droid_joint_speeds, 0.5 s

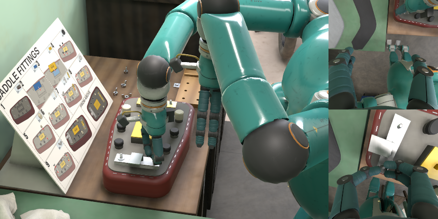R joints 120 14 -82 72 -78 84 -30, 434 151 92, 0 0 -100, 39 -92 0, 6, tips 0 -14 129, 12 9 131, -12 9 131. L joints 121 93 -58 128 -50 106 -19, 301 250 291, 0 0 -100, 0 -100 0, 126, tips 0 75 145, 12 -74 147, -12 -74 147. Torso joints 439. Base. Camera 239 1149 912, 14 -82 -56, -98 -18 1

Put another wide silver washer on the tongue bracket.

[-0.04, -0.01, -0.03, 0.01, -0.03, -0.04, 0.01, 1.00, 0.000, 0.000, 0.000, 0.000, 0.000, 0.000, 0.000, 0.000, 0.000, 0.00, 0.00, 0.00, 0.00, 0.00, 0.00, 0.00, 0.00, 0.000, 0.000, 0.000, 0.000, 0.000, 0.000, 0.000, 0.000, 0.000, 0.000, 0.000, 0.000, 0.000]
